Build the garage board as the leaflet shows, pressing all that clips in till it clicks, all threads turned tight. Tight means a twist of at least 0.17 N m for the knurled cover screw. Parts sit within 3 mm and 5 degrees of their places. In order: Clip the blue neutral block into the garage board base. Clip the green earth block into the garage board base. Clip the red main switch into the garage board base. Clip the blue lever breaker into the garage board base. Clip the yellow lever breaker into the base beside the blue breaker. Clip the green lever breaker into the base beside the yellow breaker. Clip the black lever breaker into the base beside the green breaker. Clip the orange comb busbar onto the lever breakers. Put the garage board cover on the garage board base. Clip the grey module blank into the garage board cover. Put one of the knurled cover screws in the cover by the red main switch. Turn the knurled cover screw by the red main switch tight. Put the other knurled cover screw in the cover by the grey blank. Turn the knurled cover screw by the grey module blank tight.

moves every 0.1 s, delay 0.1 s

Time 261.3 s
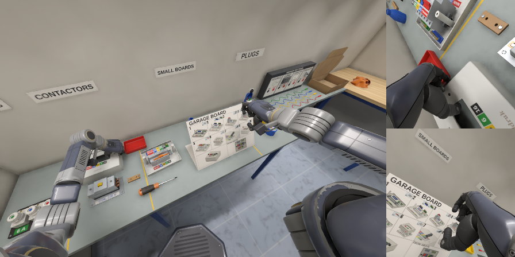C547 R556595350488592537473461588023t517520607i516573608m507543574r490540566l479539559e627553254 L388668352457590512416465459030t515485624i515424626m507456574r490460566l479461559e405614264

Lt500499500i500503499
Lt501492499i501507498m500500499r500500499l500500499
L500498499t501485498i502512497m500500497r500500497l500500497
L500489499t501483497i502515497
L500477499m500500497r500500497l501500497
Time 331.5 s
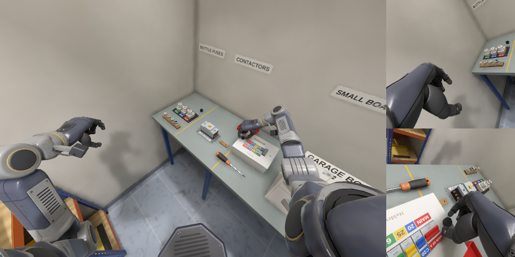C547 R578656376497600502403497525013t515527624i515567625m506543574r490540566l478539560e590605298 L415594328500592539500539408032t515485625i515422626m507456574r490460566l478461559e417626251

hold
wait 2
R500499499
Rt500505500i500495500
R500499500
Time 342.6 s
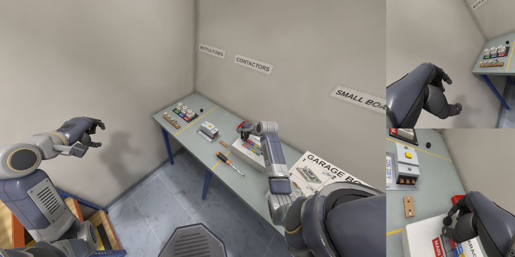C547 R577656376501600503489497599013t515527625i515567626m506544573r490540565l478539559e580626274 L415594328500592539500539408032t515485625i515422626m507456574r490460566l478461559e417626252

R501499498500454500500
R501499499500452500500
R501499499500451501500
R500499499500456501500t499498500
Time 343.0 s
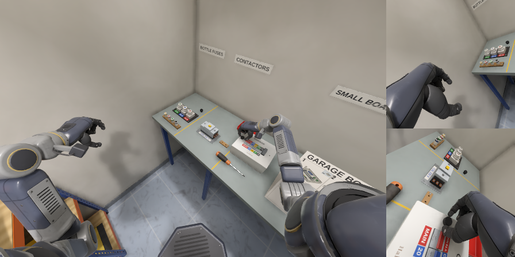C547 R578656376499600503429497570012t516529624i515567626m506544574r490540566l479539559e589617284 L415594328500592539500539408032t515485625i515422626m507456574r490460566l478461559e417626252

R499499500500464501500
R499500499500479500500
R499501498l500500501
R499501498500499500500
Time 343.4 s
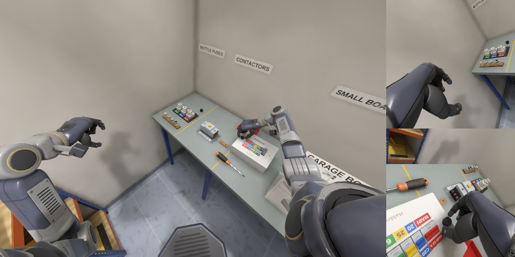C547 R577656376497600502403496526013t515527624i515567626m506544574r490540566l479539559e591605297 L415594328500592539500539408032t515485625i515422626m507456574r490460566l478461559e417626251

hold
hold
hold
hold
hold
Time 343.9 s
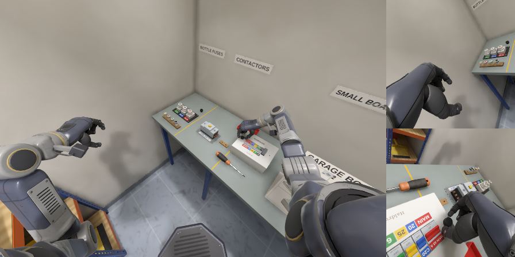C547 R577656376497600502403496525013t515527624i515567626m506544574r490540566l479539560e590604298 L415594328500592539500539408032t515485625i515422626m507456574r490460566l478461559e417626251

hold
hold
R500499499
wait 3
Rt500505500i500495500
hold
R500499500t500505500i500494500
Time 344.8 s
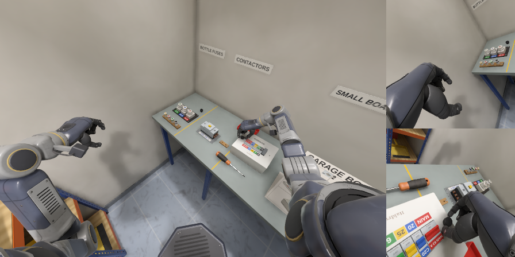C547 R577656376497600502403496525010t515529625i515564626m506544574r490540566l479539560e590604298 L415594328500592539500539408032t515485625i515422626m507456574r490460566l478461559e417626252

R499499500500502500500t500501500i500498500
R499499500500511500500t500508498i501491498m500500499r500500499l500500499
R500500499500522500500t501516495i502485495m500500497r500500497l501500497
R500500498500534499500t502522492i503480492e500528466
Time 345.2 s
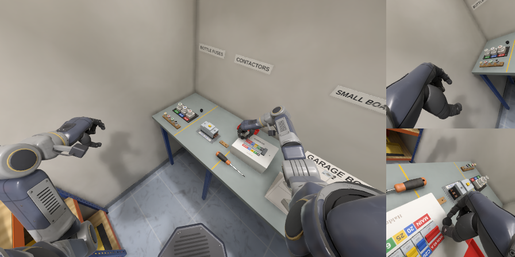C547 R577656377497600502407497536008t515529625i515562626m506544573r490540565l479539559e591606296 L415594328500592539500539408032t515485624i515422626m507456574r490460566l478461559e417626251

R500500498500544499500t502518494i503484494m500500497r500500497l501501497
R499500499500548500500t502515496i502486495m500500497r500500497l501500497
R499500499500548500500t503516495i503484494m500500497
R498500499500546500500t504518494i503482493m500500497r500500497l500500498
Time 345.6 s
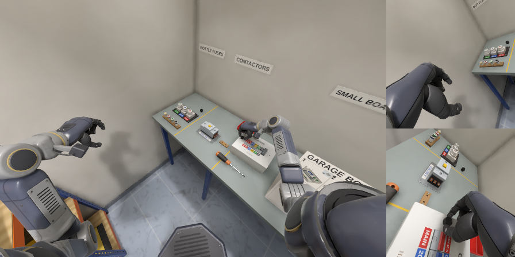C547 R577656377499600503447497585007t514531624i515562625m506544569r490540561l479539555e588619281 L415594328500592539500539408032t515485624i515422626m507456574r490460566l478461559e417626252

R498501500500544500500t504520494i503481493m500500497l500500498
R498500500500543500500m500500497r500501497l500500498
R498500499500542500500m500500497l500501498
R498500499500543499500
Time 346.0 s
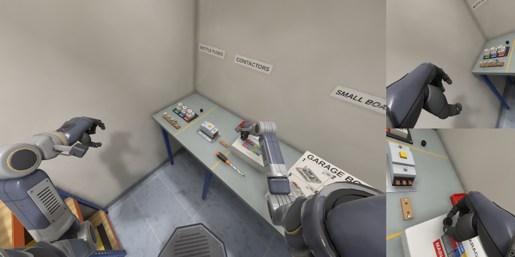C547 R577656377501600503511497599007t513531624i515562625m507544566r490540558l479539553e578627274 L415594328500592539500539408032t515485625i515422626m507456574r490460566l478461559e417626252

R498500500499544499500m500501498r500501498l500501499
R498500500499546500500e491492526
R498500500499548500500
R497500500499550499500t506519493m500500499r499501499l500501499
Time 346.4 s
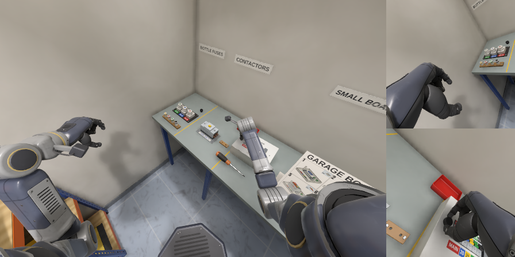C547 R577657377502600502571497571007t513531624i515562625m507545564r490542557l478541552e572627280 L415594328500592539500539408032t515485624i515422626m507456574r490460566l478461559e417626252

R497500500499551499500
R497500500499551500500
R497499500499550500500
R498499500499544500500
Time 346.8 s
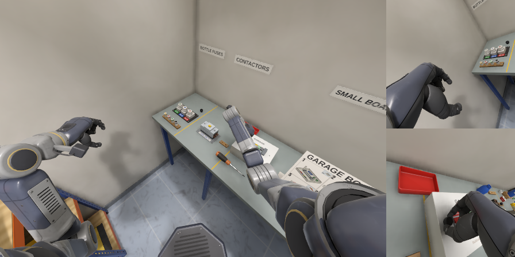C547 R577657377503600500600497502007t513532624i515562625m507545563r490542556l478542551e565618298 L415595328500592539500539408032t515485624i515422626m507456574r490460566l478461559e417626252

R498499499499536500500
R498499498499521501500
R497499498499507501500
hold
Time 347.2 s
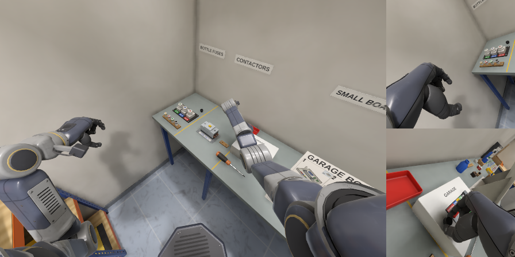C547 R578657377503600498592497460007t514532624i515562625m507545563r490542556l478542551e558606310 L416595328500592539500539408032t515485625i515422626m507456574r490460566l478461559e417626251

hold
R499497498t503514496i502485495r500501500
R500495498499499501500t501505499i501495499r500501500
R501495498500490501500t499499500i500501500r500499500
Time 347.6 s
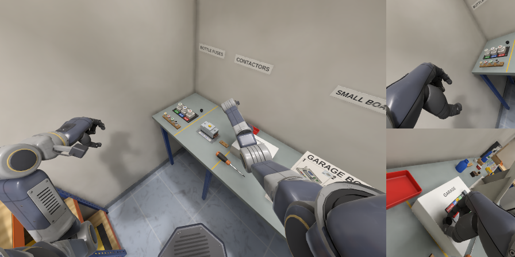C547 R578657377503600498592497460008t515531624i515562625m507545563r490543556l478542551e558605311 L415595328500592539500539408032t515485625i515422626m507456574r490460566l478461559e417626251

R500495498500478500500t500499500i500502500r500499500e513519483
R500496498500465500500t500498500i500503500
R499499498500455500500
R499500498500450500500
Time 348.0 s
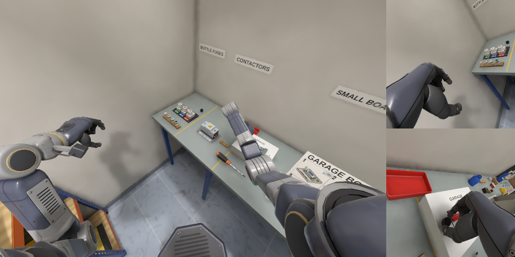C547 R578655377503600499600497500012t515528624i515565626m507545563r490542556l478542551e563613303 L416594328500592539500539408032t515485624i515422626m507456574r490460566l478461559e417626251

R500500498500450500500m500500501
R500500499500450501500m500499505r500498503l500499501
R499500499500450501500t500499500m500498507r500499506l501498505e515514464
R500499499500452500500m500500505r500499505l500499504
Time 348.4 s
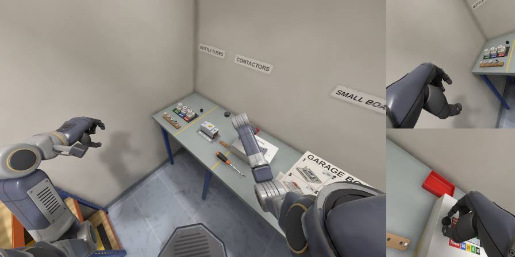C547 R577655377503600501573497569012t515528624i515567626m507544566r490541558l478541551e570625285 L415594328500592539500539408032t515485624i515422626m507456574r490460566l478461559e417626252

R501499498500454500500m500500502l501499506
R501500499501456501500m500500502r500500502
R501500499501457501500r500500502l501499504
R501499499500457500500m500500502r500500502l500500502e522490502
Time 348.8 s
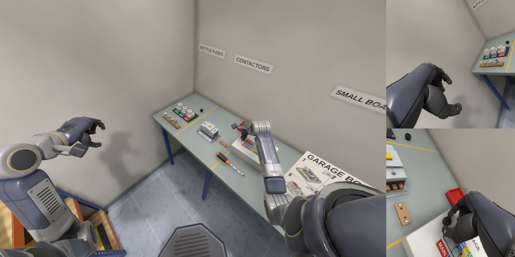C547 R577655377501600503513497599013t515527624i515567626m507543570r490540562l479539558e576627275 L415594328500592539500539408032t515485625i515422626m507456574r490460566l478461559e417626252

R501499499500457500500m499500502r500500502
R501500499500456501500m499500502r500500502
R501500499500454501500m500500502r500500502
R501499499500452500500m500500502
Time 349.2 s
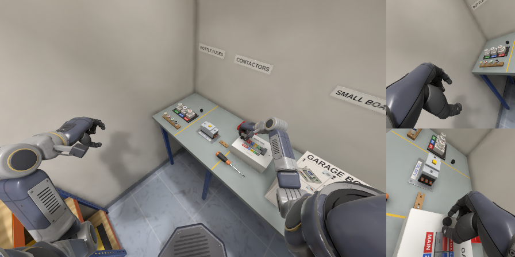C547 R577656377499600503450497586012t515527624i515567626m506543572r490540565l478539559e585622278 L415595328500592539500539408032t515485625i515422626m507456574r490460566l478461559e417626252

R501498499500452500500m500501502
R500498499500456501500
R498498499500464501500
R498500499500479500500
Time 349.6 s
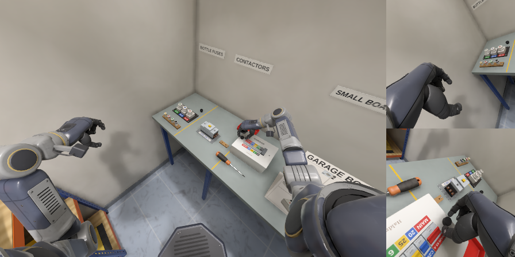C547 R577656377497600502407496536013t516527624i515567626m506544574r490540566l478539560e591609293 L415595328500592539500539408032t515485625i515422626m507456574r490460566l478461559e417626251

R499502499
R500502498500499500500
R500500498
hold
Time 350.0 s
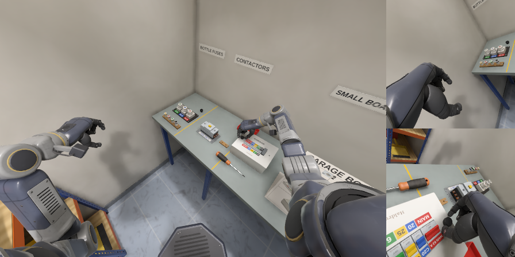C547 R577657377497600502403496524013t516527624i515567626m506544574r490540566l478539560e591604299 L415595328500592539500539408032t515485625i515422626m507456574r490460566l478461559e417626251

hold
R499499500t499504500i500494499
R499499500t499505500i500493500
R500499500t499502500
R500499500500503500500t500502499i500499499
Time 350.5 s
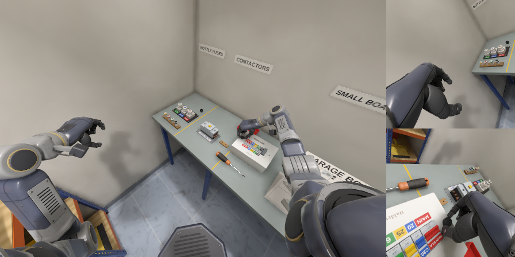C547 R577656377497600502403497525010t515529625i515563626m506544574r490540566l478539560e591604299 L415595328500592539500539408032t515485625i515422626m507456574r490460566l478461559e417626251

R500500500500511500500t500509498i501492497m500500499r500500499l501500499
R500500499500521500500t501517495i502485494m500500497r500500497l501500497
R500500499500534499500t502521493i503481493e501528466
R500501498500544499500m500500497r500500497
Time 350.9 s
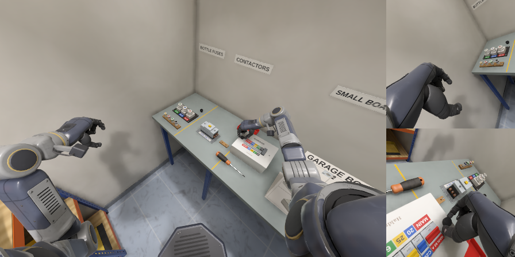C547 R577657377498600502412497546008t515530624i515561625m506544573r490540564l479539558e591611290 L415595328500592539500539408032t515485624i515422626m507456574r490460566l478461559e417626251

R500500498500548500500m500500497r500500497l501500498
R499501499500547500500m500500497l501500498
R498501500500546500500m500500497r500500497l500500498
R498501500500544500500m500500497l500500498
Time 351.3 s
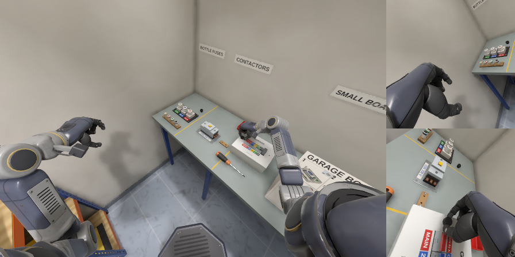C547 R577657377499600503455497589007t514530624i515561625m506544570r490540561l479539555e586621279 L415594328500592539500539408032t515485625i515422626m507456574r490460566l478461559e417626252

R498501500500543499500t504520494m500500497r500501497l500500498
R498501500500542499500
R498501499500542500500m500500497r500501498l500501498
R497501499499544500500e488498517
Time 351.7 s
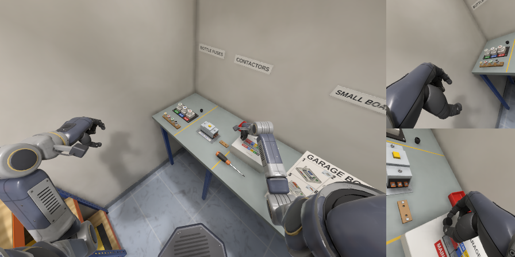C547 R577657378502600504518496598008t513530624i515561625m506544566r490540558l479539553e577627275 L415594328500592539500539408032t515485625i515422626m507456574r490460566l478461559e417626252

R497501500499547499500
R497500500499549499500t506520494m500501498r500501499l500501499
R497500500499550500500
R497500500499550500500
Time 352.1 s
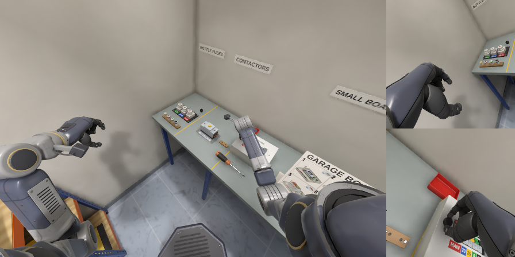C547 R577657378503600502577497564007t512531624i515561625m507545564r490541557l478541552e571625284 L415594328500592539500539408032t515485624i515422626m507456574r490460566l478461559e417626252

R497500500499551500500t507519493r499502499l500501500e481470547
R497500500499550500500
R498500500499545500500
R497499499499536500500
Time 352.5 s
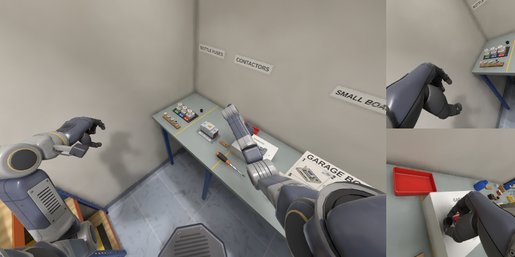C547 R577657378503600500600497494007t513531624i515562625m507545562r490543556l478542551e563614303 L415595328500592539500539408032t515485625i515422626m507456574r490460566l478461559e417626252

R497499498499521500500
hold
R497499499499501501500
hold
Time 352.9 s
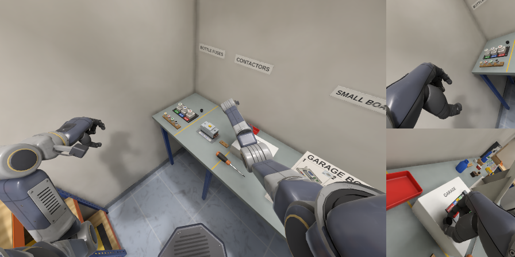C547 R577657378504600499592496460007t515531624i515562625m507545562r490543556l478542551e558605311 L416595328500592539500539408032t515485625i515422626m507456574r490460566l478461559e417626251

hold
R499497498t504514496i502485495
R500495498499498501500t501505499i501495499
R500495498499489501500t500499500i500501500
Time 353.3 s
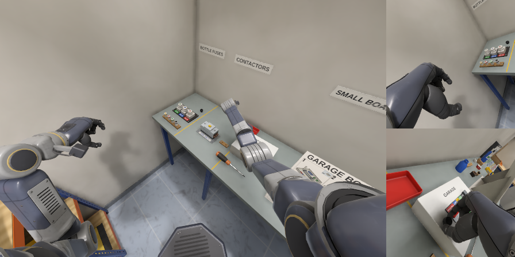C547 R577657378503600498592496460008t515531624i515562625m507545562r490543556l478542551e558605311 L415595328500592539500539408032t515485624i515422626m507456574r490460566l478461559e417626251

R500495498500478501500t500499500i500502500
R500496498500465501500t499498500i500502500
R499499498500455500500
R499500498500450500500i500501500e522529459
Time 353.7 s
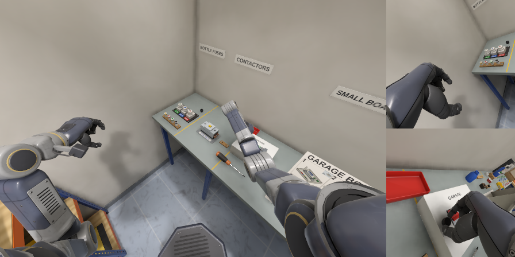C547 R578655377503600499600497491011t515529624i515565626m507545562r490543556l478542551e563613303 L416595328500592539500539408032t515485625i515422626m507456574r490460566l478461559e417626251

R500500498500449500500i500501500m500500501r500499501l500500501
R500500498500450501500m500499503r500498502l500499502
R499500499500450500500t500499500m500500504r500499504l500499503
R500499499501451500500m500499506r500499503e514509471
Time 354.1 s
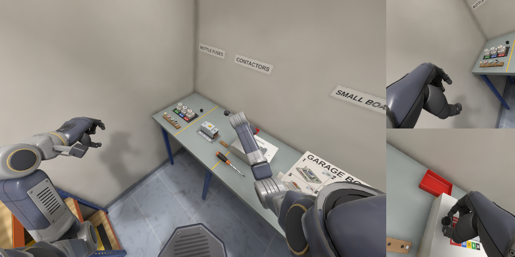C547 R577656377503600501572498569012t515528624i515566626m507545564r490542557l478541552e572626281 L415595328500592539500539408032t515485624i515422626m507456574r490460566l478461559e417626252

R500499499501454501500m500499505l501498503
R501499499500456501500m500498504r500500502l501498503
R501500499500457500500m500499503r500500502
R501500499500457500500m500500502r500500502
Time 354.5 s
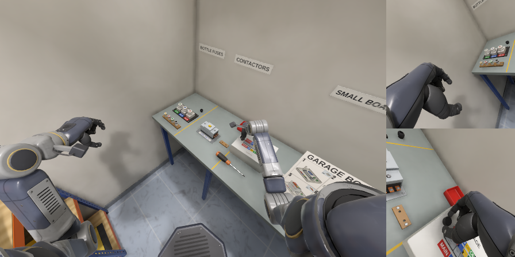C547 R577655377501600502520497598013t515527624i515567626m507543570r490541560l478539556e577627275 L415594328500592539500539408032t515485624i515422626m507456574r490460566l478461559e417626252

R501500499500457501500m500500502r500500502l501500502
R502499499500456501500m500500502r500500502
R501499498500455500500r500500502
R501499499500453500500m500501502r500500502l500500502
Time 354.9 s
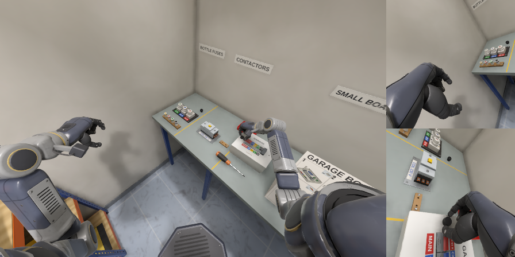C547 R577656377500600503456497590012t515527624i515567626m507543572r490541563l479539558e586622278 L415594328500592539500539408032t515485625i515422626m507456574r490460566l478461559e417626252

R500499499500452501500
R500498499500456501500l500500501
R499498500500464501500r500499501
R498500499500479500500
